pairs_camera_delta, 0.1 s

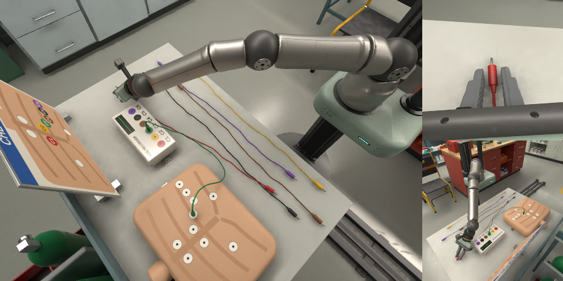R -347 -199 907, -63 -11 77, 59 -71 38, 22. Camera 741, 2 -45 -89

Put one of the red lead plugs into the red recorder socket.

rotation rx=+0.0 ry=-0.1 rz=+0.0 grip=-22
